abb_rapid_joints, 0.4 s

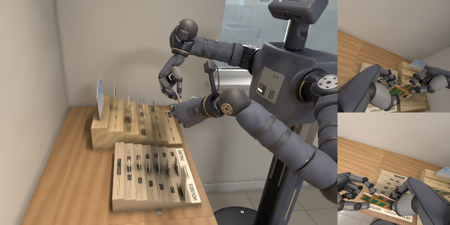R joints 98 23 -73 97 84 -93 101, 511 17 1207, -26 43 -86, 88 -26 -39, 0, tips 15 40 125, 24 51 126, 7 55 125, -10 43 56, -22 42 51. L joints 57 51 -40 111 94 -61 79, 516 87 1201, -24 -91 -35, -92 10 38, 24, tips 15 -27 124, 23 -66 125, 7 -66 125, -10 -40 66, -22 -39 60. Torso joints 761. Base. Camera 807 781 1549, -30 -84 -45, -95 31 6
T_ROB_R: MoveAbsJ [98.1,22.6,-73.5,96.8,84.3,-92.9,100.5], vmax, fine, tool0;
T_ROB_R: g_MoveTo 0.0;
T_ROB_R: Set_thumb [15.1,40.1,124.8];
T_ROB_R: Set_index [23.7,51.2,126.0];
T_ROB_R: Set_middle [6.6,54.5,125.0];
T_ROB_R: Set_ring [-9.9,43.2,55.7];
T_ROB_R: Set_little [-21.8,41.7,51.3];
T_ROB_L: MoveAbsJ [57.0,50.6,-40.1,110.9,94.2,-60.6,78.9], vmax, fine, tool0;
T_ROB_L: g_MoveTo 23.6;
T_ROB_L: Set_thumb [15.2,-27.4,124.2];
T_ROB_L: Set_index [23.3,-66.0,125.2];
T_ROB_L: Set_middle [6.8,-66.0,125.2];
T_ROB_L: Set_ring [-9.9,-40.4,66.2];
T_ROB_L: Set_little [-21.7,-38.9,59.8];
Set_torso [761.3];
Set_base [0.0,0.0,0.0];

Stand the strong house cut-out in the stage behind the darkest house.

T_ROB_R: Set_thumb [20.2,60.9,116.7];
T_ROB_R: Set_index [20.7,39.9,121.9];
T_ROB_R: Set_middle [5.6,46.7,120.7];
T_ROB_R: Set_ring [-10.0,43.5,55.5];
T_ROB_R: Set_little [-21.1,40.8,52.1];
T_ROB_L: g_MoveTo 14.0;
T_ROB_L: Set_thumb [15.2,-31.9,124.2];
T_ROB_L: Set_index [23.3,-62.5,125.2];
T_ROB_L: Set_middle [6.8,-60.6,125.2];
T_ROB_L: Set_ring [-9.9,-40.4,66.3];
T_ROB_L: Set_little [-21.5,-38.9,59.9];
Set_base [-0.1,0.0,0.0];
